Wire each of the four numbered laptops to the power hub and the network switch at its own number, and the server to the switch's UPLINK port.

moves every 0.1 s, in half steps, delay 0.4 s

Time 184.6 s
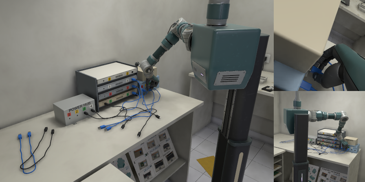C523 R521650618480597512572506569010t515535624i524559625m507560625r489543555l478542551e565540579

R494498504t503519493i499491497m499491496
R495500503t504523491i498489496m499490495
Rt504526489i498488495m499488494
Rt505526489
Rt505526489
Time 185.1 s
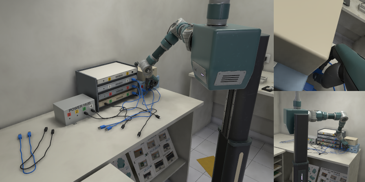C523 R520650619480597512572506569010t514534624i523559625m506559624r489543555l478542551e564541579

R495498503t506533484i498484493m500484492
R490498505t509544473i497478489m499478487r500500501
R483498507501500503500t509546472i497477489m499477487
R474498508t509546471i496476488
R465496509501498504500
R461496508500496506500
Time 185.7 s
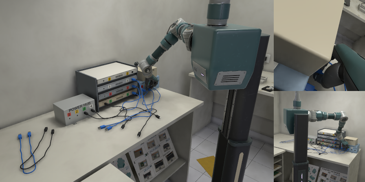C523 R520650619480597512572506569009t513535624i523559625m506559624r489543555l478542551e563541579

R458498505
R456498506502496507500
R451496507501496509500
hold
hold
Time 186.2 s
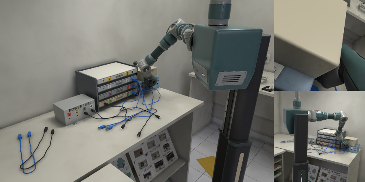C523 R518649621480597512572507569008t513536624i523559625m506559624r490543556l478542551e561542578

R483502501501496504500
R508506494502498501500
R509506492
R502504494
hold
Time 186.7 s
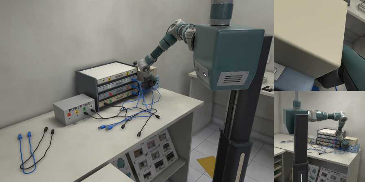C523 R518649621481597511573507568008t512536623i522559625m506560624r490543556l478542551e560542578

hold
R496504494498498499500t503526489i497488496m499488495
Rt499500500i499500500m500499500
Rt500499500i500501500m500501500
R499504496t500499500i501501500m500501500
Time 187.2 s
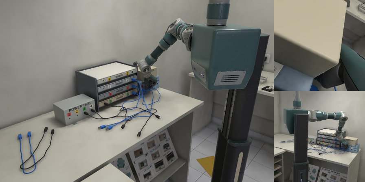C523 R518650620481597512572506569008t514536624i524559625m506559624r490543556l478542551e561541579

Rt500499500i501502500m500502500
R503500492t500498500i500502500m500503500
R511488479t500492500i500507500m500508501r500500502l501499503
R517470463t501493500i499508500m500509501r501497504l500499503
R515442444500494500500t501496500i499508500m500507500r501497504l501498506e559484499
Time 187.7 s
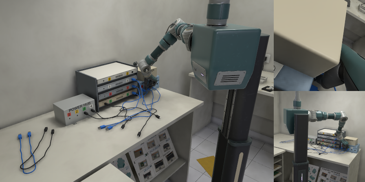C523 R518650620481597512572506569012t514533624i524561625m506561624r490543556l478542551e561541579

R505424428500486500500i499502500m500501500r500497504l500499503e571482494
R493418420500478500500i500497500m500497500r500498503e564482492
R485418419500472500500r500500502l500500502e554480491
R477424418500466500500r500500502e541486491
R471430416501462498500r500500502e528492492
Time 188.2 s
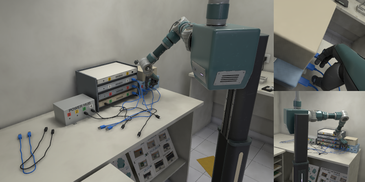C523 R520643613481598511571506571028t515526624i524569625m506570625r490541560l478541554e570538578

R465436415501460498500r500500502l500500502
R462442413501458498500
R460452411501458498500r500501502l501499502
R458460410500456500500
R456468411500456500500e479508506
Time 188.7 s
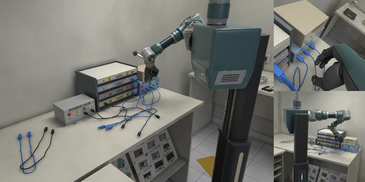C523 R516622592479598506549505587025t515527624i524566625m506567625r490539564l478540558e584534576

R454478411500456500500e468512508
R452488410500456500500e453516507
R451496408501454498500
R450506409502454501500
R450518411502456501500
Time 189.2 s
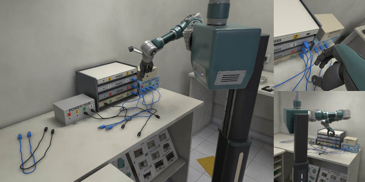C523 R505610568479598499511504599025t515527624i524566625m506567625r490540566l479539560e581533576

R450528411502458501500
R449536413502458501500
R452546416500458500500
R453556419500460500500
R455566421501462503500
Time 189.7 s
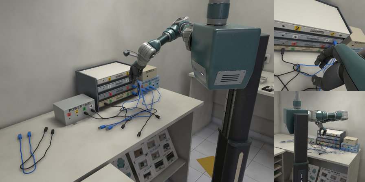C523 R491610544482598492470502595025t515527624i524566625m506567625r490540566l479539560e564538579

R455572426501464503500
R461576434502470501500e428538470
R468574443501476503500
R478562459499482502500
R489546477500490500500e472518482
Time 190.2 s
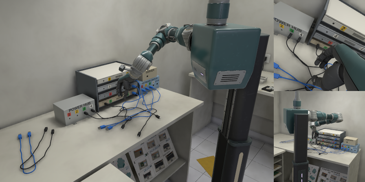C523 R478624522486598486436501577025t515527624i524566625m506567625r490540566l479539560e540548575

R495522490e484502492
R499506496499498502500
hold
hold
hold
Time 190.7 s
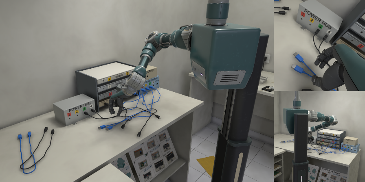C523 R470642509489598485422501562025t515527624i524566625m506567625r490540566l479539560e525557567

hold
R490512486502504501500
R479528476502506501500
R472540470501506498500
R473542472501506498500
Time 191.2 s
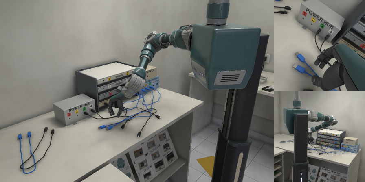C523 R469643508488598484421500561025t515527624i524566625m506567625r490540566l479539560e524557567

R484540480502504501500
R493536489
R499528496500502500500e482502485
R503520499e481492487
Re489492494
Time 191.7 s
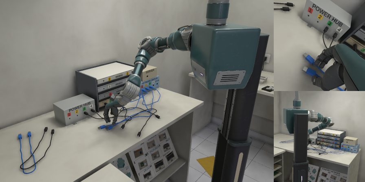C523 R463652502488598485424501565025t515527624i524566625m506567625r490540566l479539560e516563560

hold
R503500499
hold
hold
hold
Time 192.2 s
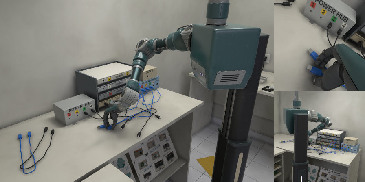C523 R462658502488598486425501566024t515527624i524566625m506567625r490540566l479539560e512565556

Rt500504500i500496500m500495500
R503502499
Rt500504500i500496500
Rt500504500i500496500m500496500
Rt500504500i500496500m500496500
Rt500504500i500496500
Rt501508498i499497499m500497499l500500499
Rt503526489i498488495m499489495r500500497l500500498
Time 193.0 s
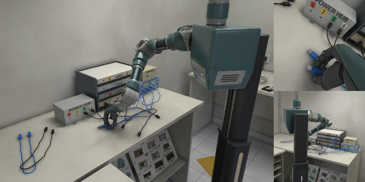C523 R462658502488598486425500566017t515531624i524562625m506562625r490540566l479539560e512565556

Rt505539479i496481491m499482490l500500497
Rt505535482i497482492m499484491r500500497l501500497
Rt504534483i497481492m498483491r500500497
Rt503527488i498485494m496486494r500500497l501501497
Rt502522491i498488496m497488495r500500497
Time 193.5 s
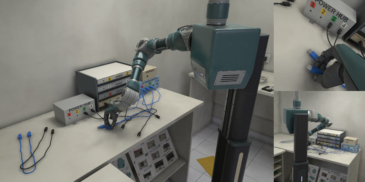C523 R462658502488598486425500566010t515534624i524559625m506560625r490540566l479539559e512565556

R501500498t502520492i498489496m498490496r500500497l500500498
Rt502521492i498488496r500500497l500500498
Rt502522491m499489495l500500498
R504488501t502523491r499501498l500501498
R507468504
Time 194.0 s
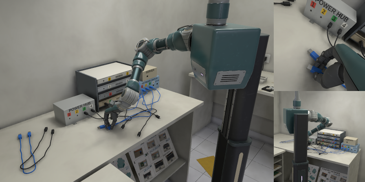C523 R462658502488598486425501566009t515535624i523559625m507559624r491540561l479540555e512565556

R515444518501506503500t502519493i499489496m500490496l500501499
R528428535500516500500t502516495i499491497m500492497r500501499l500501499
R540424549500526500500t502517494i499490497
R547430556500534500500t502520492i498490496m500490495r500501499l500501499
R547438560500540500500t502522491i498489496r500502499
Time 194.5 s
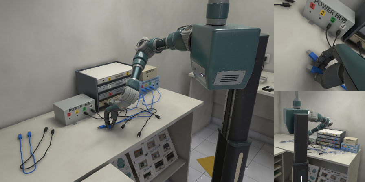C523 R463655502488598486425501566009t515535624i523559625m505559624r490540557l479540552e512563557

R547444560500544500500m499489495
R547450560502546501500t503523491
R545454560502548501500t503524490i498488495
R545458560500548500500m500488494
R545462560500548500500
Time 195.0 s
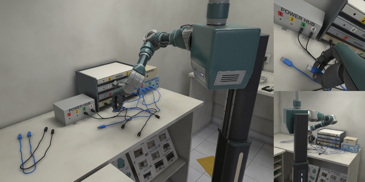C523 R473636516485598489444500583010t515534624i524559625m507559625r490542556l478542551e525554568

R545464560500548500500
R545464560502548501500
R545464560502548501500
R545466561500548500500t503521492i497490496m498490495
R544468565500548500500t503519493i498491497m498491496
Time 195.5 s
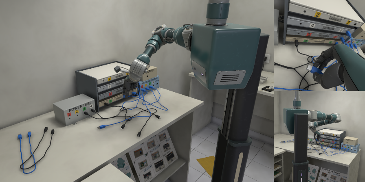C523 R485624533481598497485500599009t515534624i524558625m507559625r490543556l478542551e537548574

R545470568502546501500t502516495i498493498m499492497
R548470571502544501500i499492497
R547470573499544502500e572486505
R546474577500540500500m499492496e571490501
R543482578502536501500e566494499
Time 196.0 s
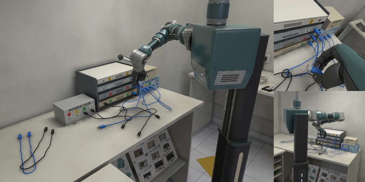C523 R496615551481598506530500595010t515534624i524559625m506559625r490543556l478542551e552542578

R533490570502528501500
R516502552500518500500
R506508532500510500500
hold
R500500500502500501500
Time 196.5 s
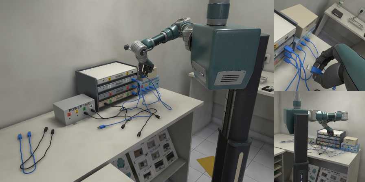C523 R509608572484598513564500577010t515534624i524558625m506559625r490543556l478542551e570539578

hold
hold
R489500509
R476502521501502498500
R464502532501504498500
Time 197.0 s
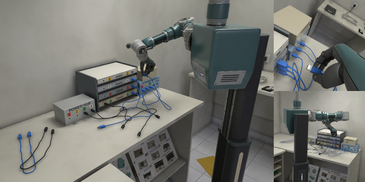C523 R511609580485598515571500571010t515534624i524558625m506559625r490543556l478542551e573538578

R457502540500504500500
R459500539500504500500
R466500533
R475500523502502501500
R484500516
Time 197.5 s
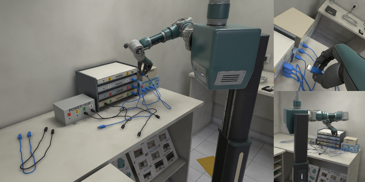C523 R506610585486598515572499570010t515534624i524558625m506559625r490543556l478542551e569539578

R491498508
R494498504
R497498503
R497498503
R497498501
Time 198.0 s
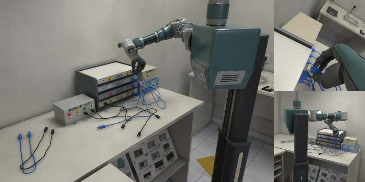C523 R497610593487598516573499568010t515534624i524558625m506559625r490543556l478542551e562540579

R497498501
R497498503t503519493i498492497m500492496
R494498504t504521492i498491497m500491496
Rt504524491i498490496m500489495
Rt505526489i498488495m499488494
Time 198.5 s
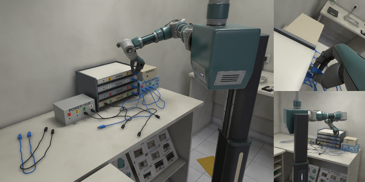C523 R496610595487598516573499568010t515534624i524558625m506559624r490543556l478542551e561540578

hold
hold
R495498503t507537480i497482492m499482490
R490498505t508545473i496477489m498478487
R483498507501498503500t509545472m500477487
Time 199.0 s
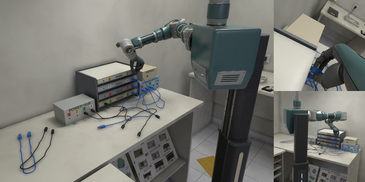C523 R495610596487598516573499568009t514534624i524558625m506559624r490543556l478542551e560540578

R478498509501498504500t510546471i495476488m501476486
R476498509i497475488
R475498506501500504500
R473496506t510545471m499477487
R470496507503498505500
hold
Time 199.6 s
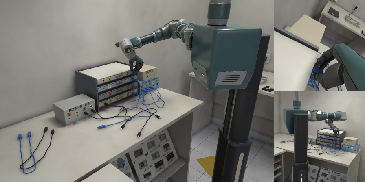C523 R494610597486598516573499568008t512536623i521559625m505559624r490543556l478542551e559540578

hold
hold
hold
hold
R487502500501496504500
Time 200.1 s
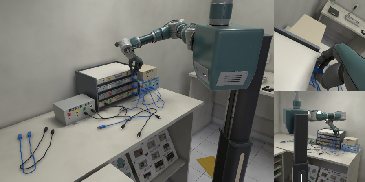C523 R493610597486598516574500568008t512536623i523558625m506559624r490543556l478542551e557541578

R502506494499496502500
R502506494
R498504493500498500500
hold
hold
R499498496500500500500 B500500500
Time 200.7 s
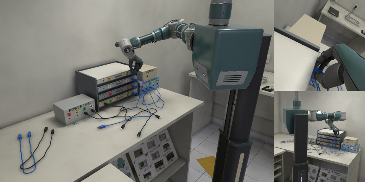C523 R493610597486598516574499568008t513536623i524558625m506559625r490543556l478542551e558540578

hold
hold
hold
R501498496500500500500
hold
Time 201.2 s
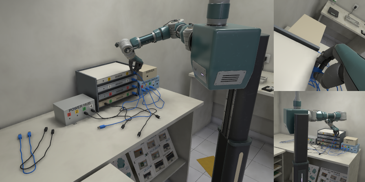C523 R493610597487598516574499568008t514536623i524558625m506559625r490543556l478542551e558540578

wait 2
Rt508544473i495477489m499478488
R501500498t503523491i497488496m499489495
R499504497497498501500t500499500i501500500m500499500
R501504496497496501500i501501500m501501500
Rt501498500i501501500m501501500
R499504497t500499500i500502500m500502500
Rt500497500i500503500m500503500
Rt500493500i500507500m500507500r500498503l500499501
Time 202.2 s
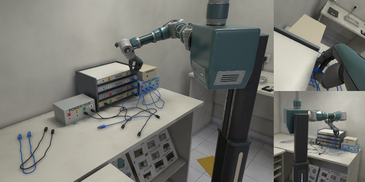C523 R493610597487598516574499568010t513535624i524559625m505560625r490543556l478542551e559540578

Ri499508500r500498506l501498505
Rt501496501i499507500m500503500r500499505l500498504
Ri499506500m500499500r500499503l501498506
Ri500503500r500500502
Rr500500502l501499504
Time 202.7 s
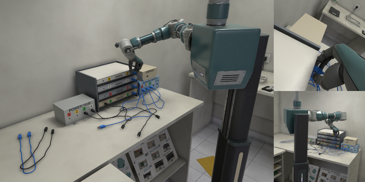C523 R493611596486598515573500569018t514531624i524563625m506565625r490542556l478542551e559540578

Ri500498500r500500502l500500502
R503498497i500497500r500500502
R512494489r500500502
R525488475r500500502
R544482458i500498500
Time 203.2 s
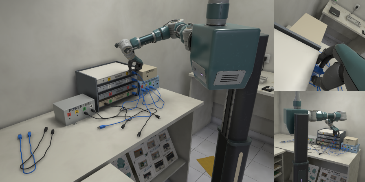C523 R493611596486598515573500569027t515527625i523571625m506567625r490541563l479539558e559540578

R560480442
R572486431
R578494425
R576504424e546492496
R572514431e537496496
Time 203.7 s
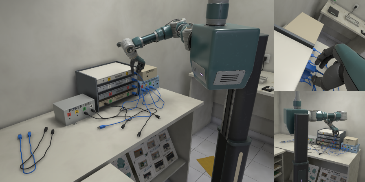C523 R498609592486598515573500569025t515527625i523567625m506567625r490541565l479539559e563539579

R557516443
R542516457
R523510474
R510504489
hold
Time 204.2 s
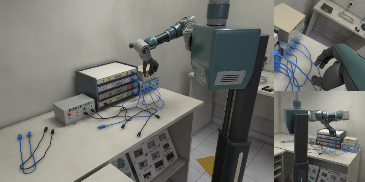C523 R517608573486598515573500569025t515527625i523566625m506567625r490541566l479539559e575536578

R501500498
hold
hold
R499500497499500502500
hold
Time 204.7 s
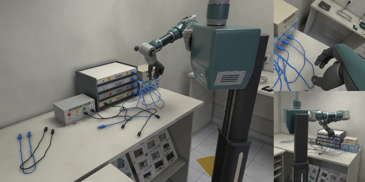C523 R523611567486598515573500569025t515527625i523566625m506567625r490541566l479539559e577535577

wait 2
B499496507
B496488522
B493478539
B492472549
B492472547
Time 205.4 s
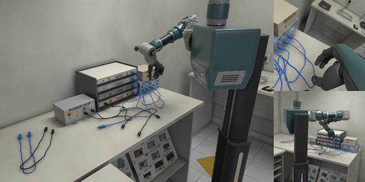C523 R523611567485598514573501569025t515527625i523566625m506567625r490541566l479539559e577535577

B494480535
R501496492 B497491515
hold
hold
hold
